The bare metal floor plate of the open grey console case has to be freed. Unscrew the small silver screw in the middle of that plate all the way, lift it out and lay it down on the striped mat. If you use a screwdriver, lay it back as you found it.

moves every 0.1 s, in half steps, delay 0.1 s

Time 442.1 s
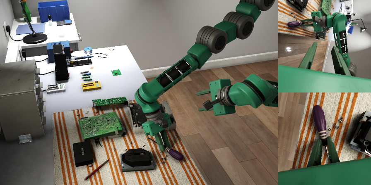C531 R528720497530589466425500434017e580627570 L554652487451557566488421560044e660646494

hold
hold
R500478500e509510508
R498456501498500501500e518518517 Le500498500
R499436504494502500500
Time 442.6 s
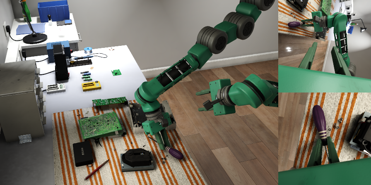C531 R528717497530589466425500434017e580628571 L553652487451557566488421560044e660646494

R504432511488504496500e531538536
R510430516478506493500e536550549
R514436523471508491500
R514436527465510491500
R514438529463512491500
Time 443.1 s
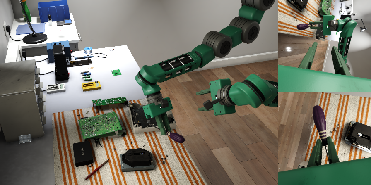C531 R530701501531581451422492438017e589637581 L554652487451557566488421560044e660647494

R514436529463510490500
R514436529463510490500
R512440528465510491500
R510446524470508491500
R508458518477506493500
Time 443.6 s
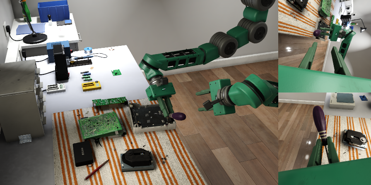C531 R533685508530560426415481450017e599644594 L553652487451557566488421560044e660647494

R504470511484504495500
R502484506490502497500
hold
R500500500
hold
hold
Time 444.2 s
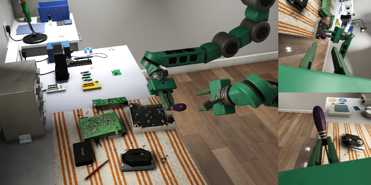C531 R534680510530551419414479454017e603646598 L553652487451557566488421560044e660647494

hold
L489512512
L479526526
L466544543502500499500
L459554554
L454558558503502501500
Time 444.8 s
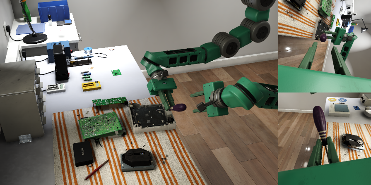C531 R534680510530551419414479454017e603646598 L549658493451557566488421559044e660648494

L456554557
L459548554
L464542550
L467540547
L470536542
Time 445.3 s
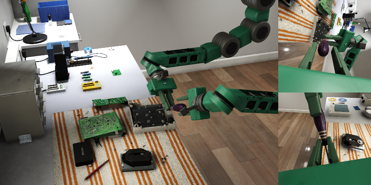C531 R534680510530551419414479454017e603646598 L538671507452556567489420559044e657652494

L475526532
L482520523
L487514517
L490512514
L492506509
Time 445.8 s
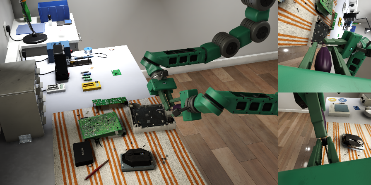C531 R534680510530551419414479454017e603646598 L533677514451556567489420559044e655654495

hold
L500500500
L500502500500500500460
L500500500500500500460
L500500500500500500460
hold
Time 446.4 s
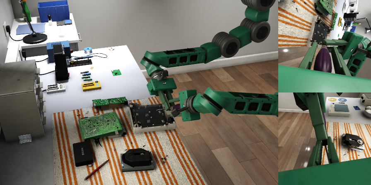C531 R534680510530551419414479454017e603646598 L532678515451556567489420559042e654654495

L500500500500500500461
hold
hold
hold
hold
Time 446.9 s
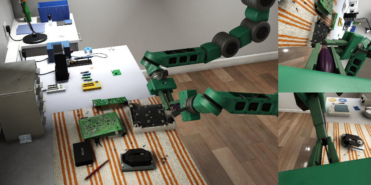C531 R534680510530551419414479454017e603646598 L533678515451556567489420559029e654654495

hold
R500500500500500500517
hold
hold
hold
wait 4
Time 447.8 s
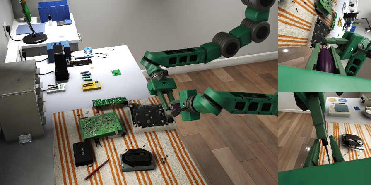C531 R534680510530551419414479454033e603646598 L532678515451556567489420559029e654654495

R496496508
R491484524
R483476550502502499481
R479472575506504500500
R481486593513510500500
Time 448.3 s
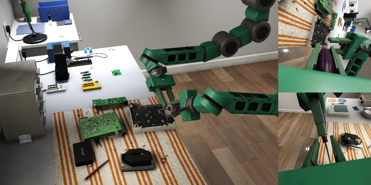C531 R533677515530551419413479455034e603645599 L532678515451556567489420559029e654654495

R487504604519516500500
R495526608525520500500 L498500507494502500500
R495532609528524501500 L491500518484508501500
R494534612528526503500 L484498533469516502500
R494532612527526504500 L478500546458522502500
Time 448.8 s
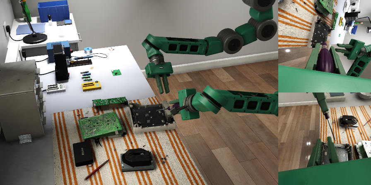C531 R529679541518564426408485465015e611645607 L532678516453559565491423563029e653654495

R494532612526526502500 L473498556449528500500
R494532612526526502500 L471496558447534499500
R495532614525528504500 L471492558446538497500
R495532614523528505500 L473494558448540497500
R496530611523528505500 L474494560451542493500
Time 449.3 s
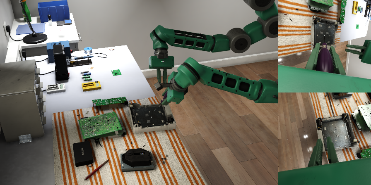C531 R528687569500580440402488485015e622646611 L525677529467583546511455589029e638648498

R495526603521526506500 L473496558452542491500
R495522584516522505500e526512502 L471492557456544488500
R497516560512516504500e517512500 L475492555457546485500
R498510537510510503500e509510501 L475490551463542483500e421420559
R500504517504504501500 L478494546467538484500
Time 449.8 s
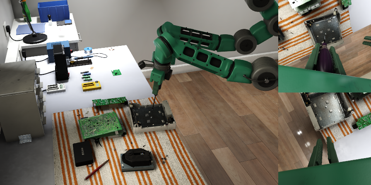C531 R527693593485588454401485503015e630649612 L519677544489598517543489589029e616635510

L483510536476528487500
L490532520487518494500
L496544508495508498500
L501544502
R499500498 L499530503
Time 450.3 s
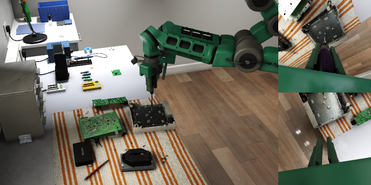C531 R527693595484588456401484505015e630649612 L515682551501600500562500579029e604624520

hold
hold
hold
L499500498
hold
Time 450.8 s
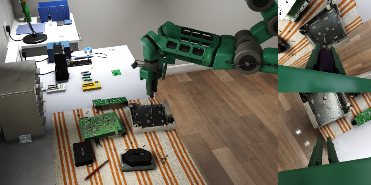C531 R527694595484588456401485505015e630649612 L515685552500600500562500579029e604625520

hold
hold
L497506503
L496510506
L498510505
L500508500
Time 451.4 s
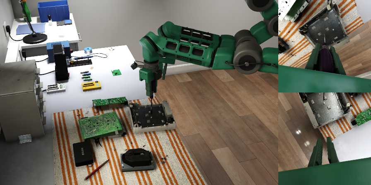C531 R527693595484588456401484505015e630649612 L515687552501600500562499579029e603625520

L503516497
L507526496499500498500
L513534495499500496500
L519546494498500494500
L523556492
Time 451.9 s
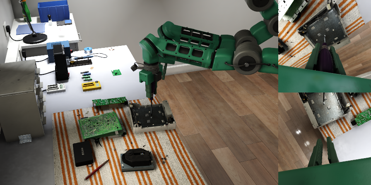C531 R526693595484588456401484505015e630649612 L515689552501600500562499579029e604626520

L526562491496492493500
L526564491496452493500
L526564491494410494500
L528564490494384494500
L528564490494378494500e508518497
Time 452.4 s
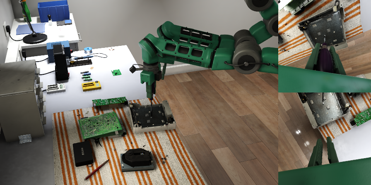C531 R526693595484588456401484505015e630649612 L515689552501600500536499593029e604625520

L526564489494376494500e508520497
L526564489492376494500e508520497
L526564489492376494500e510524499
L528564488492376494500e508524499
L527564486492376494500e510526499
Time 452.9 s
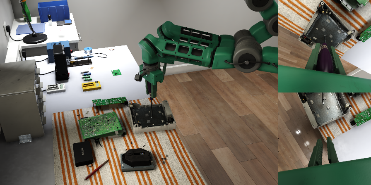C531 R526693595484588456401484505015e630649612 L515689552502600501437500578029e604624519

L527564486490378495500e510524499
L527564486489376493500e506522500
L527564486489374493500e509524501
L529564486489374493500e506520500
L530564488489378493500e507522502
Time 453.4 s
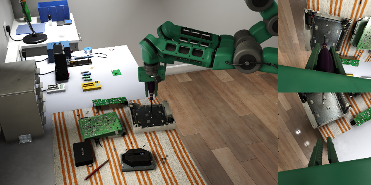C531 R526693595484588456401484505015e630649612 L515689552501600502402502483029e604624519

L530564488489376493500e505522502
L530564488489378491500e503516503
L530564488490376491500e506518500
L530564488490376491500e503516501
L530564488490374491500e503518501
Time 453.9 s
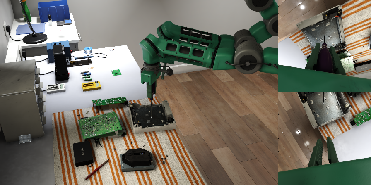C531 R526693595484588456401484505015e630649612 L515688552500600502466502406029e605625519

L530564488490376491500e503516503
L530564488490376491500e503516503
L530564488490376491500e503518501
L530564490490376491500e501516502
L530564490490378491500e503516501
